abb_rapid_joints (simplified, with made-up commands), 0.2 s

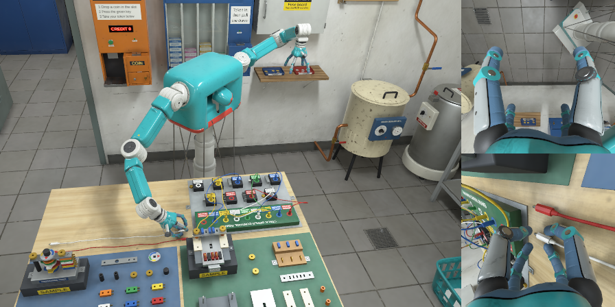R joints 0 63 -1 59 111 -71 134, 370 -606 21, 43 51 -75, -88 5 -47, 31, tips 0 -22 123, 22 0 123, 0 22 123, -21 0 123. L joints 65 96 -28 111 -64 116 -49, 327 426 424, 0 0 -100, 0 -100 0, 126, tips 0 73 123, 73 0 123, 0 -73 123, -73 0 123. Torso joints 551. Base. Camera 1132 -1393 1267, -45 66 -60, 81 59 4
T_ROB_R: MoveAbsJ [-0.2,63.2,-1.2,58.8,110.5,-70.9,134.0], v10, fine, tool0;
T_ROB_R: g_MoveTo 30.6;
T_ROB_R: Set_thumb [0.0,-21.8,122.8];
T_ROB_R: Set_index [21.6,0.0,123.2];
T_ROB_R: Set_middle [0.0,22.2,123.1];
T_ROB_R: Set_ring [-21.4,0.0,122.9];
T_ROB_L: MoveAbsJ [65.1,96.2,-28.5,110.8,-64.3,115.6,-49.2], v10, fine, tool0;
T_ROB_L: g_MoveTo 126.1;
T_ROB_L: Set_thumb [0.0,72.7,123.1];
T_ROB_L: Set_index [72.8,0.0,123.1];
T_ROB_L: Set_middle [0.0,-72.8,123.1];
T_ROB_L: Set_ring [-72.8,0.0,123.1];
Set_torso [550.7];
Set_base [0.0,0.0,0.0];

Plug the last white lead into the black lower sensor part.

T_ROB_R: MoveAbsJ [0.3,62.5,-1.6,57.6,110.3,-71.0,133.1], v30, fine, tool0;
T_ROB_R: g_MoveTo 30.0;
T_ROB_R: Set_thumb [0.0,-21.0,122.5];
T_ROB_R: Set_index [22.4,0.0,123.0];
T_ROB_R: Set_middle [0.0,22.7,123.5];
T_ROB_R: Set_ring [-21.4,0.0,122.6];
T_ROB_L: MoveAbsJ [65.3,96.0,-28.5,110.8,-64.3,115.8,-49.1], v10, fine, tool0;
